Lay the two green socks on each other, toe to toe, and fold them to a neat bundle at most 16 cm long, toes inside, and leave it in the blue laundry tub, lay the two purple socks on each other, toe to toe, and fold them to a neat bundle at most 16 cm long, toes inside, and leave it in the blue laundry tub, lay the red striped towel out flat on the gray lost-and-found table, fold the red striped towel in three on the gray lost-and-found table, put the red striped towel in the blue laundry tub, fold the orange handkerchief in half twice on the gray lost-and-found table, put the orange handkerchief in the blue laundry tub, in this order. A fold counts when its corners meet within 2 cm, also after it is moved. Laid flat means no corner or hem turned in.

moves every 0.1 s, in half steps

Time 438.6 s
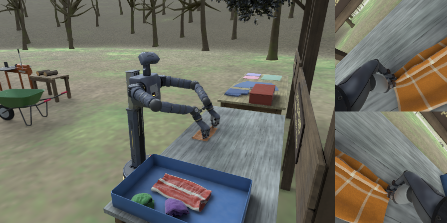C521 R568702640491599505586510451000t513542624i524548625m506552626r490543556l478542551e476630625 L597702692491599505414490549000t514462625i524451625m507449626r490457556l478458551e564632779

R494496502 L494496502
R488488507499500498500 L488490507499500498500
R479480513498500496500 L481480512498500496500
R472474516498500496500 L472474516498500496500
R472472516498500496500 L471474519498500496500
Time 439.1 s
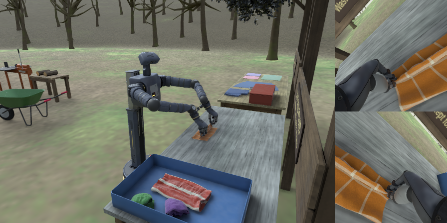C521 R563697643494600504587507451000t513542624i524548625m506552626r490543556l478542551e473629622 L592697694494600503413493549000t514462625i524451625m507449626r490457556l478458551e565630783

R476478515498500496500 L475478517e504480524
R486494508 L487492510
R498508501501500502500 L499508503
R513522495502500506500 L509524496502500504500
R519530490502500506500 L516532491502500506500
